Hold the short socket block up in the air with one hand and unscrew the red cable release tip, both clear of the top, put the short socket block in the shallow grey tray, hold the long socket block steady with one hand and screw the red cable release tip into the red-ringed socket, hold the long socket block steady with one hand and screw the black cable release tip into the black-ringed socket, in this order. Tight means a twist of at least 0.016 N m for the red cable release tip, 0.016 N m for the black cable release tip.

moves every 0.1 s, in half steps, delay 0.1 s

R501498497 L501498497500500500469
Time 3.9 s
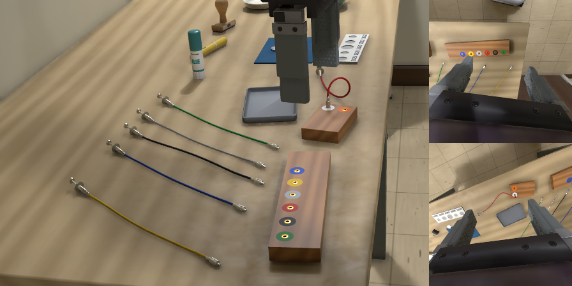C526 R551562516501600499457499410094e581457475 L515570422500600499457500410094e540456390

R496506491504498502500 L497498488
R488520484510494508500 L490498473500500500467
R477536475519490514500 L486498466
R469548467528488522494 L486498466
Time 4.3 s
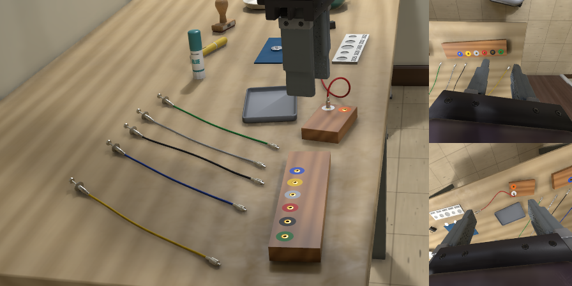C526 R549566514497600504460502408094e581457474 L514570419501600499457499410040e539455389

R466556462538486530500 L491500475
R465560461544484538500
R462560460546482542500
R462558460547484544500
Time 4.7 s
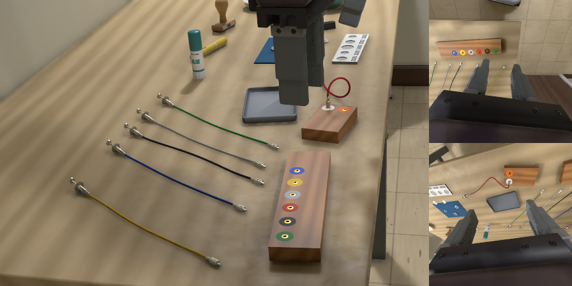C526 R542579507473592529467519408088e578461470 L512570415501600499457500410040e538454386

R467552464540494543500
R474544467526510545500
R481532474511528543500
R488522481496544538500 L501498497
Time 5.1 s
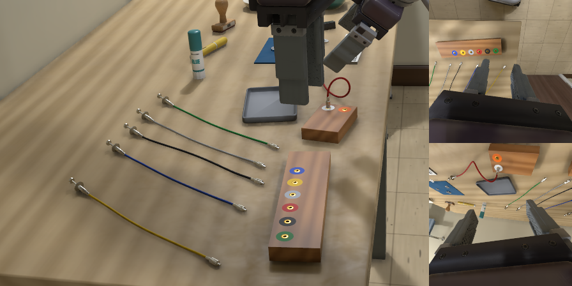C526 R535590500449570550458530414088e571478467 L512570415500600499457499410040e538454387

R490516485487552532500
R490516485485556529500
R489516486485558524500
R489518486482558521500
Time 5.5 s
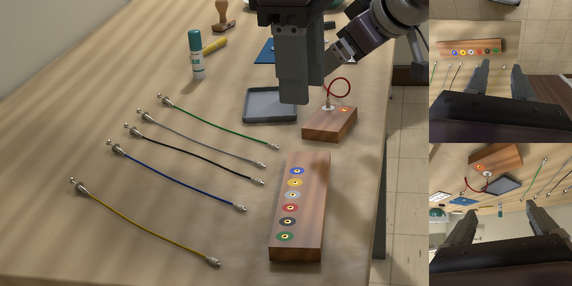C526 R533594498456564563423509437088e564487460 L512570415500600499457499410040e538454387

R490518488484560515500
R490518488485562510500
R490518485484562505500
R490518485483562504500
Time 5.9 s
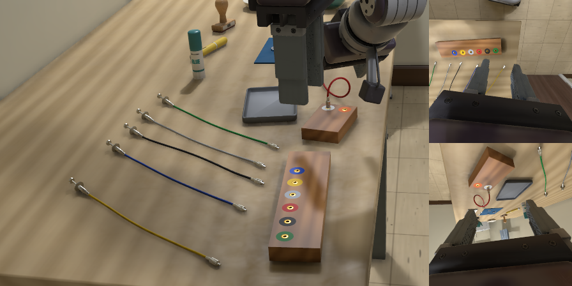C526 R530598496480568570403495477088e555490451 L512570415500600499457499410040e538454387

R489518486484562501500
R489518486484562498500
R491518487485556495500
R494516487487548494500
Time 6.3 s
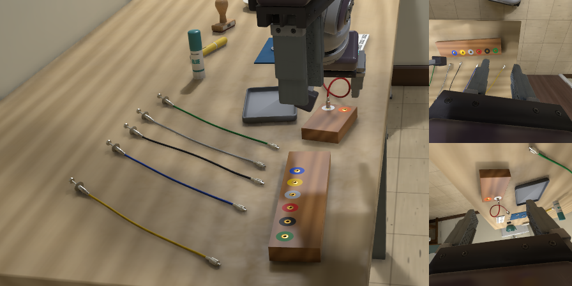C526 R528602493511575565403495523088e547494448 L512570415500600499457499410040e538454387

R495512489491536497500
R497508492494524499500
R501504494497514499500
R502500496
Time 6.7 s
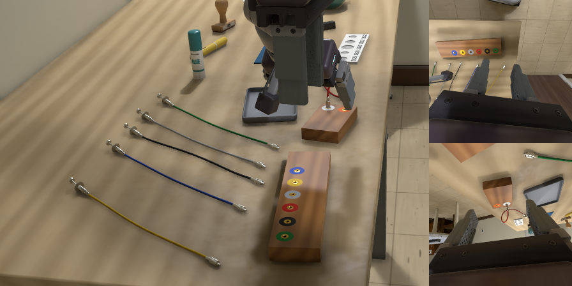C526 R526605491528578555411500545088e543499449 L512570415500600499457499410040e538454386

hold
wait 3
R502496499 L503498498
R503496498
hold
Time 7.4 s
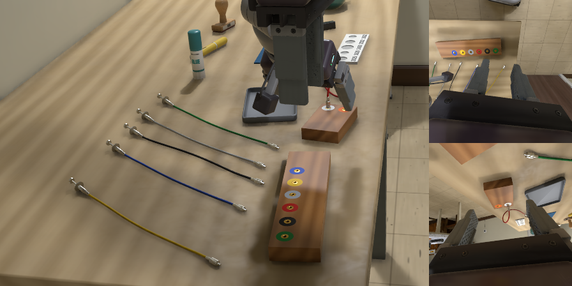C526 R526605491529579555411500546088e543499449 L512570415501600499457499410040e538454386

hold
R503500501500500500497
R504508507
R509520513500500500494
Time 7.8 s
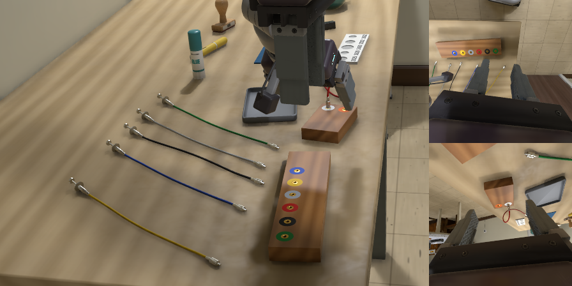C526 R526605491529579555411500546085e543499449 L512570415501600499457499410040e538454386

R513534520
R512544523498498501500
R509544518
R508540512
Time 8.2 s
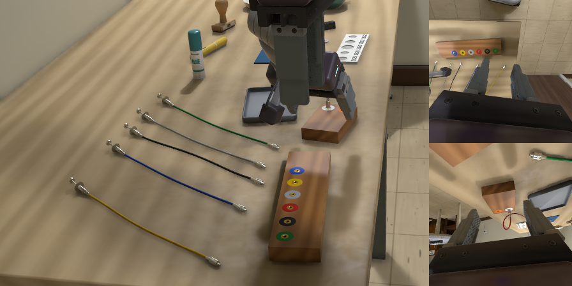C526 R528612495529579554411500546079e543506452 L512570415501600499457500410040e538454386

R505532504
R503522501
R502510499
hold
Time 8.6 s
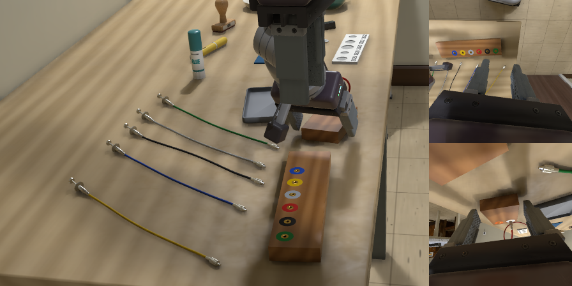C526 R529620497528579554411500546079e544513454 L512570415501600499457499410040e538454386

hold
R501498497500500500467
hold
hold
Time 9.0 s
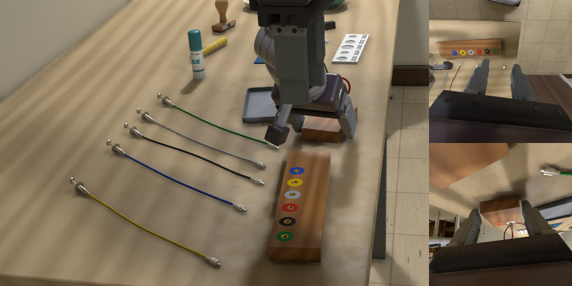C526 R529620497528579554411500546059e544513454 L512570415501600499457499410040e538454386

hold
hold
hold
R500480500
R502464499503498501500
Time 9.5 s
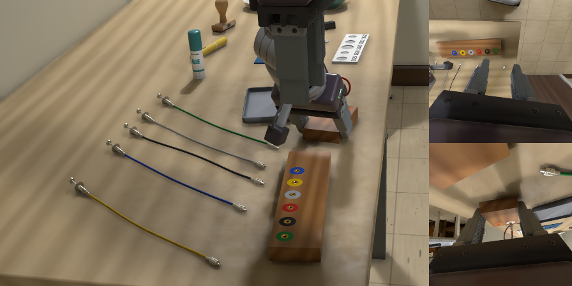C526 R529620497528579554411500546059e544513454 L512570415501600499457499410040e538454386

R508456490504488500500
R513456482509476499500
R516460480515460497500
R514466481519448497500
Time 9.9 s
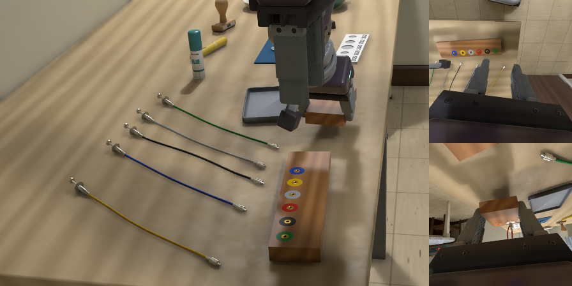C526 R531611495520577561406498533059e544504451 L512570415501600499457499410040e538454386

R513470480522440498500
R513472480522438500500
R513474480522436500500
R513476480520436501500
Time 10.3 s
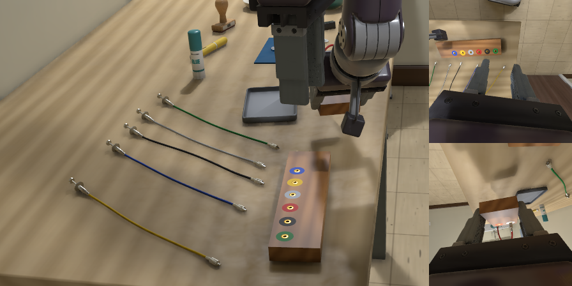C526 R534605491490566574401497489059e549498445 L512570415501600499457500410040e538454386

R515478479520436501500
R518480476520436501500
R520484473519436500500
R521486470517436496500
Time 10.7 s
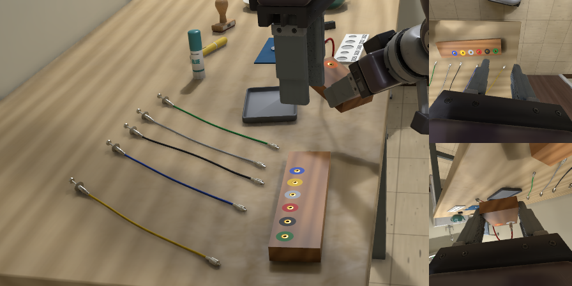C526 R537601486454556569417501444059e555499446 L512570415501600499457500410040e538454386

R522492467513434494500
R518496465511434491500
R505498463507434488500
R492498465503434486500
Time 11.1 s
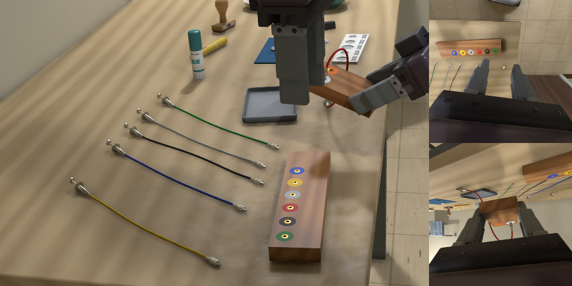C526 R541600478429555544453510412059e565502460 L512570415501600499457500410040e538454386

R482498469501436483500 L501498497
R477496472500436481500 L502498499500502500500
R477498475498434482500 L503502512500518500500
R475496480498434482500 L508508531500538500500
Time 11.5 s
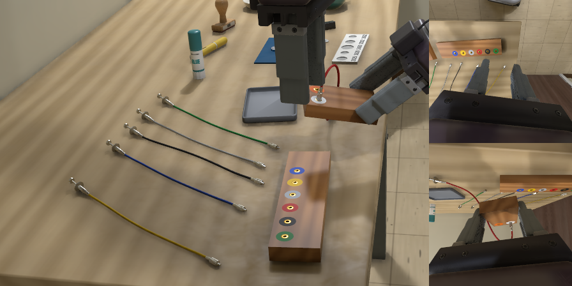C526 R537600470424565508500512401059e573495472 L513570415501600499455499411040e538454387

R474498486498434482500 L515514552501562502500
R474498486498434482500 L518518569503580501500
R474498486501434483500 L519520578502590499500
R472496487502438484500 L520520580502592499500
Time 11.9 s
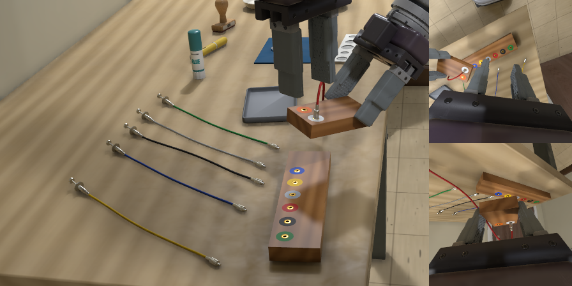C526 R531600465438573471548506413059e572489478 L515574428500600499418500443040e539459393

R475498487501446487500 L521520577503590501500
R478498488503454491500 L519518571503582501500
R483498492503466493500 L515514552503562501500
R488496493501478497500 L510508534503542501500
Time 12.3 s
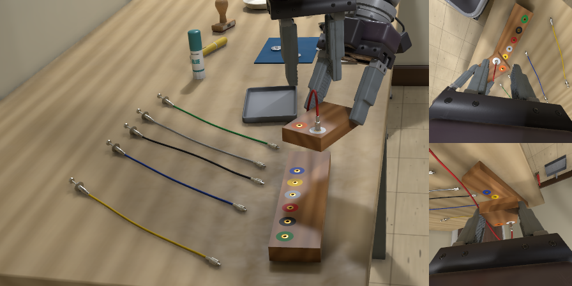C526 R527600463460579453578501437059e564487478 L519578444500600499400501502040e542468403

R494496494 L505502516503522501500
R498498497 L502498503
hold
hold
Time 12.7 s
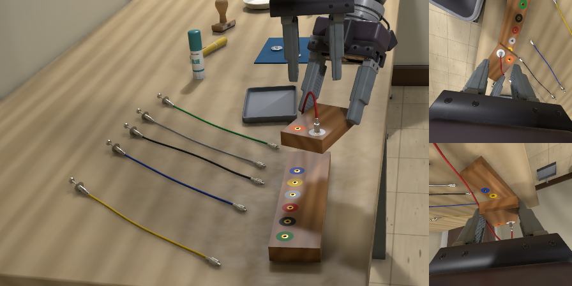C526 R525600462464579450582501442059e562488477 L520579448500600500401500516040e542471405

hold
hold
hold
R500496496
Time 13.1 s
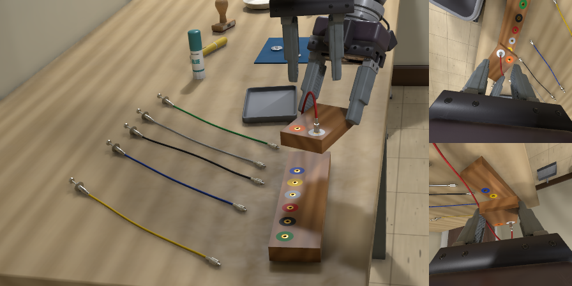C526 R525600462464579450582501442059e562488478 L520579448500600500401500516040e542471405

hold
hold
hold
hold
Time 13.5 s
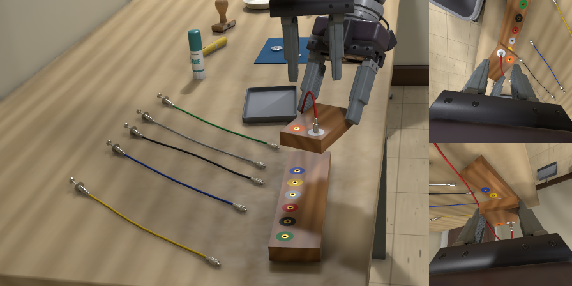C526 R525600462464579450581501442059e562488477 L520579448500600500401500516040e542471405

hold
hold
hold
L501500497
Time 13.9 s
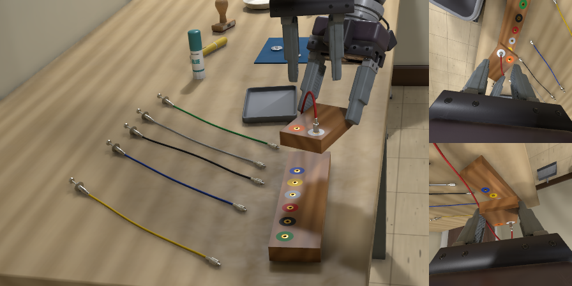C526 R525600462464579450581501442059e562488477 L520579448500600500401500516040e542471405

L501514494
L500530493500500500497
L500542493
L498546494500500500488
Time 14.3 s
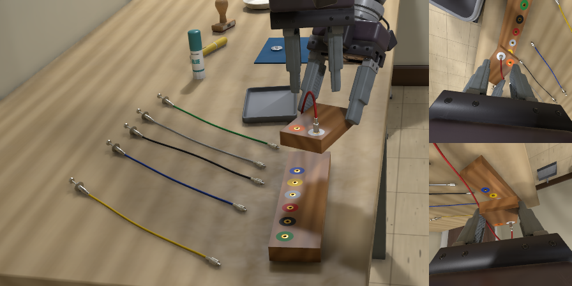C526 R525600462464579450581501442059e562488477 L519583447500600500401500516037e542473406

L500544493
L501538494501500502491
L501532497
L502524499
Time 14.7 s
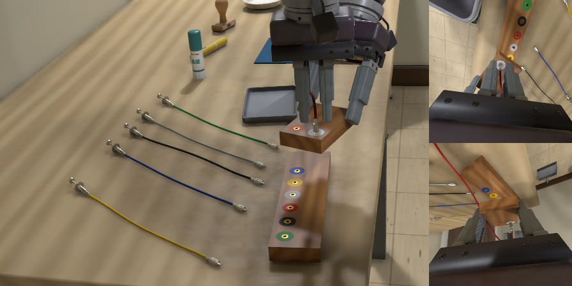C526 R525600462464579450581501442059e562488477 L519593446500600500401500516016e540480408

L502514499
hold
hold
hold
hold
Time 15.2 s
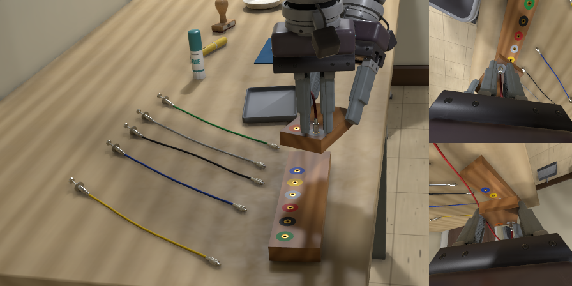C526 R525600462464579450581501442059e562488477 L519596447500600500401500516016e540483409

L501498497500500500484
hold
hold
R501498497500500500500
L502498496500496500500
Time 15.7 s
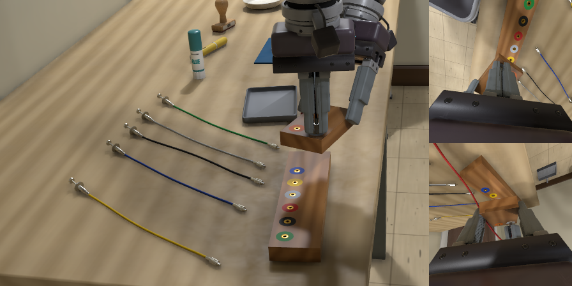C526 R525600462464579450582501442059e562488477 L519596447500600500401500516006e540483409

L502498496500484500500
L502496496500466500500
L503496498500438500500
L503498498500416500500
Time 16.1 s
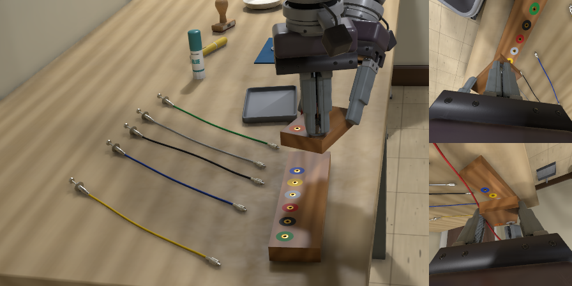C526 R525600462464579450582500442059e562488477 L519596446500600500400500497006e540483409

L504498500502406499500
L504498500502404499500
L504498500502404499500
L504498500502404499500
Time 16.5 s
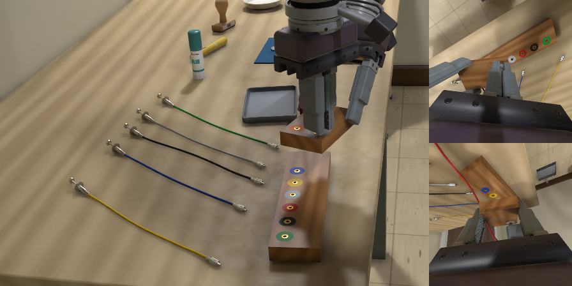C526 R525600462464579450582500442059e562488477 L520596447499600500425499434006e541483409

L503498501502404499500
L503498501502404499500
L501498502502402499500
L500498500502406499500
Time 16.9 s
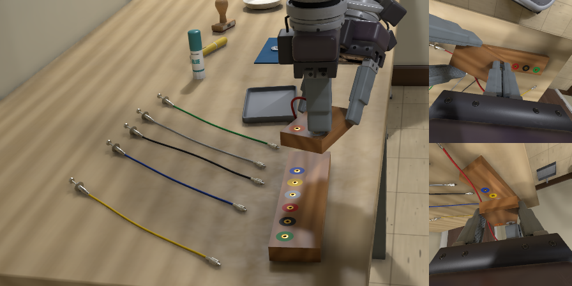C526 R525600462464579450582500442059e562488477 L520596447500600500487500401006e541483409

L500498500500428500500
L502498499500452500500
L502498499500476500500
L501498497502492499500
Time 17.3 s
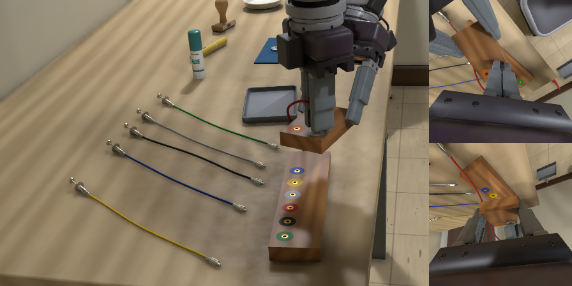C526 R525600462464579450582500442059e562488477 L520596448500600500534500406006e541484409

hold
L501498497500500500500
hold
hold
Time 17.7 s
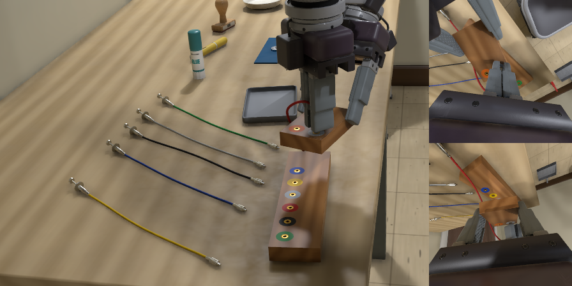C526 R525600462464579450582501442059e562488477 L520596448500600500536500407006e541484409

hold
L502498496500516500510
L501498494500538500508
L501498494500568500500
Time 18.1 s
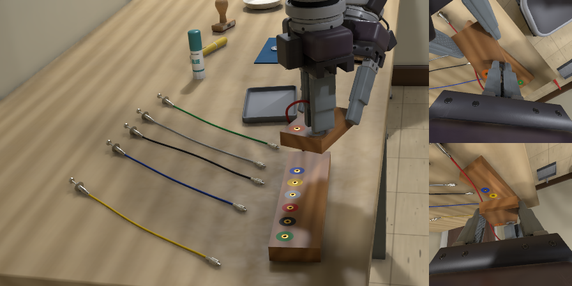C526 R525600462464579450582500442059e562488477 L520596448500600500528500404016e541484409

L501498494500594500500
L501498494500606500500
L500498493501608502500
L498496494501610502500
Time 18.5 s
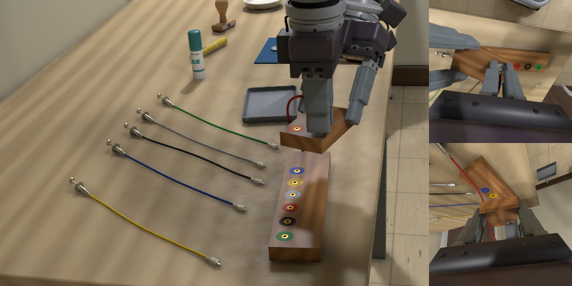C526 R525600462464579450582501442059e562488477 L520596447500600500460500408014e541484409

L497496495498610501500
L497498495498608501500
L498500497500608500500
L498498497500610500500
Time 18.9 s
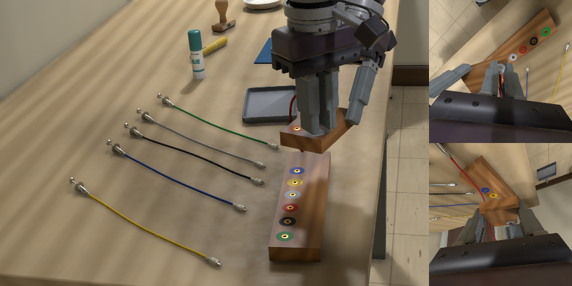C526 R525600462464579450582501442059e562488477 L520596447500600500406500466014e541483409

L498498497501610502500
L496498498501610502500
L497498499498608501500
L497498499498608501500
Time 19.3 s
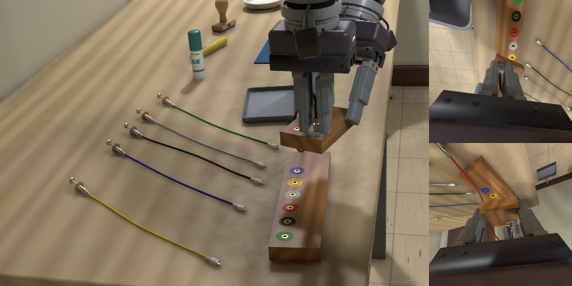C526 R525600462464579450582501442059e562488477 L519596447500600500411500545014e540483408

L498498501501604502500
L500498500501580502500
L502498499500550500486
L501498497500510500500
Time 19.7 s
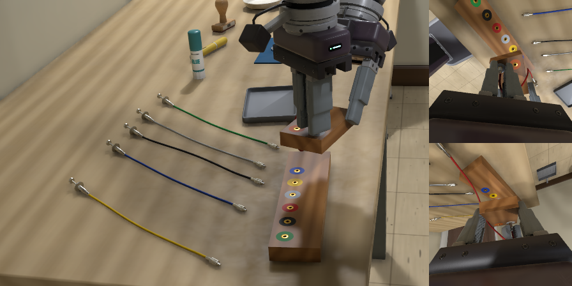C526 R525600462464579450582501442059e562488477 L519596447500600500457500590014e540484409

L500498496500472500500
L501498494500434500500
L503498493500406500500
L504498495500392500500
